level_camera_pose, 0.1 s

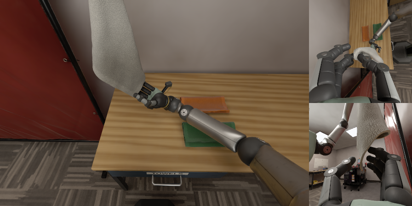R -71 366 374, -71 -64 -28, -36 0 93, 26, tips 0 -21 144, 23 26 147, 0 23 146, -23 23 147. L -131 -59 394, 60 76 27, -8 39 -92, 0, tips 0 1 141, 23 -33 147, 0 -14 148, -23 -24 147. Base. Head 0 49. Camera 1444, 0 75 66, 100 0 0
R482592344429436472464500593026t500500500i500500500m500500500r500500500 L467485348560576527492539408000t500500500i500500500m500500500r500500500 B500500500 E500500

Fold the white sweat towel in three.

R482592344429436472464500593000t500517495i500499500m500488496r500498500 Lt500489494m500517493 E500501
